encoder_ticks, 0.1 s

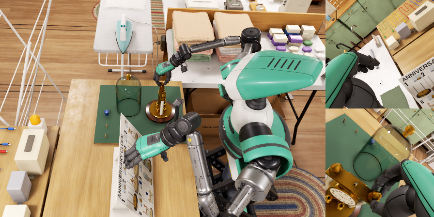R joints 87 119 -94 130 80 -43 9, 340 -436 188, -1 0 -100, 100 7 -1, 13, tips 14 31 124, 24 60 126, 6 58 125, -10 41 58, -21 40 53. L joints 90 53 -36 113 74 -115 45, 437 240 491, 0 0 -100, -100 0 0, 96, tips 15 12 123, 21 -106 124, 4 -106 125, -13 -107 122, -28 -104 102. Torso joints 291. Base. Camera 473 801 1336, -8 -67 -73, -100 4 7
3034,3407,976,3526,2959,1561,2154,13,14,31,124,24,60,126,6,58,125,-10,41,58,-21,40,53,3067,2654,1640,3335,2885,740,2556,96,15,12,123,21,-106,124,4,-106,125,-13,-107,122,-28,-104,102,291,0,0,2048

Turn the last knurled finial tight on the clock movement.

3133,3401,893,3601,2696,1429,2555,0,18,42,121,22,51,123,5,51,122,-10,41,57,-21,41,52,3062,2658,1642,3339,2886,744,2556,96,15,12,123,21,-106,124,4,-106,125,-13,-107,122,-28,-104,102,293,0,0,2048
